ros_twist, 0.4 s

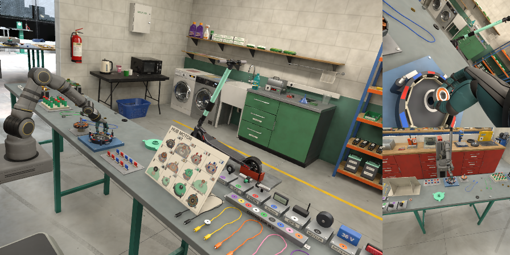R 531 73 71, 1 0 -100, 99 15 1, 27, tips 13 18 104, 18 58 105, 3 58 105. Base. Camera -276 -1400 773, 70 62 -34, 69 -70 15

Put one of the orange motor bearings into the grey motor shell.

twist: {linear: {x: -0.001, y: 0.000, z: -0.036}, angular: {x: 0.00, y: 0.00, z: 0.00}}
gripper: {position: 0.012}
thumb: {thumb_x: 0.000, thumb_y: 0.000, thumb_z: 0.000}
index: {index_x: 0.000, index_y: 0.000, index_z: 0.000}
middle: {middle_x: 0.000, middle_y: 0.000, middle_z: 0.000}
cmd_vel: {linear: {x: 0.000, y: 0.000}, angular: {z: 0.000}}
